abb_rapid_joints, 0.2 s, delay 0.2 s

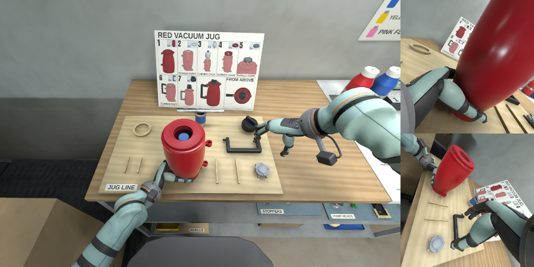R joints 28 62 -18 133 97 -89 34, 377 -189 1017, 1 1 -100, 64 77 1, 61, tips 13 3 105, 20 77 106, 5 76 105. L joints -10 18 -28 115 32 -18 68, 379 45 890, 29 -93 -24, -95 -30 0, 81, tips 12 7 104, 18 -92 102, 3 -86 106. Torso joints 297. Base. Head 0 48. Camera 107 -1 1419, 61 0 -79, 0 -100 0
T_ROB_R: MoveAbsJ [28.3,61.5,-18.0,133.5,96.7,-88.7,34.4], vmax, fine, tool0;
T_ROB_R: g_MoveTo 61.4;
T_ROB_R: Set_thumb [12.6,2.7,105.0];
T_ROB_R: Set_index [20.1,76.9,105.7];
T_ROB_R: Set_middle [5.2,76.5,105.3];
T_ROB_L: MoveAbsJ [-9.6,18.4,-28.2,115.1,32.0,-18.1,68.0], vmax, fine, tool0;
T_ROB_L: g_MoveTo 80.6;
T_ROB_L: Set_thumb [12.5,7.4,104.0];
T_ROB_L: Set_index [17.7,-92.4,101.8];
T_ROB_L: Set_middle [3.4,-86.0,105.8];
Set_torso [297.1];
Set_base [0.0,0.0,0.0];
Set_head [0.0,48.0];

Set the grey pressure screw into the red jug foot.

T_ROB_R: MoveAbsJ [16.3,55.5,-19.1,128.8,84.4,-82.3,22.1], vmax, fine, tool0;
T_ROB_R: g_MoveTo 61.9;
T_ROB_R: Set_thumb [12.7,2.3,104.9];
T_ROB_R: Set_index [20.1,77.3,105.4];
T_ROB_R: Set_middle [5.2,76.7,105.4];
T_ROB_L: MoveAbsJ [-9.5,18.3,-28.2,115.0,32.0,-18.5,68.1], vmax, fine, tool0;
T_ROB_L: g_MoveTo 68.6;
T_ROB_L: Set_thumb [13.5,-16.5,106.9];
T_ROB_L: Set_index [18.0,-83.3,104.9];
T_ROB_L: Set_middle [3.3,-66.1,105.4];
Set_base [0.1,0.0,0.0];
